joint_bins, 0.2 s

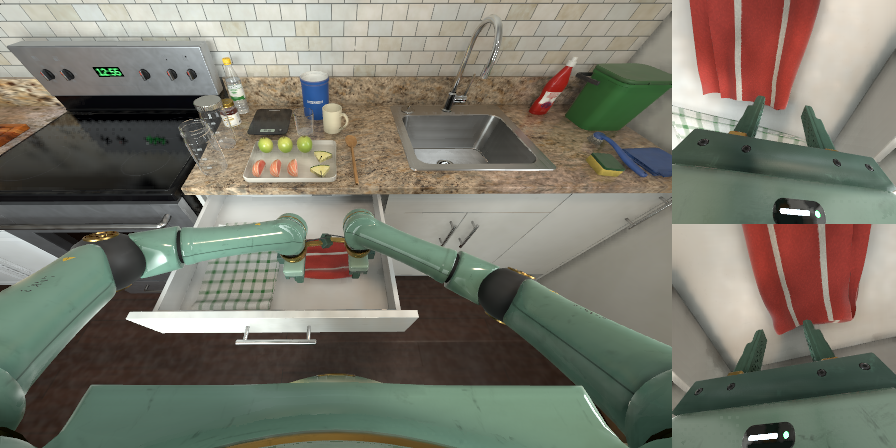R joints 45 15 -69 84 72 -106 2, 435 -56 73, 8 -1 -100, 100 3 8, 52. L joints 60 27 -91 92 79 -88 8, 422 105 73, 8 0 -100, -100 -1 -8, 52. Torso joints 406. Base. Head 0 52. Camera 119 0 681, 62 0 -79, 0 -100 0

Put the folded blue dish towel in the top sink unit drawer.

132 133 129 145 141 111 144 121 135 133 129 143 139 116 140 121 128 128 128 128 128 128
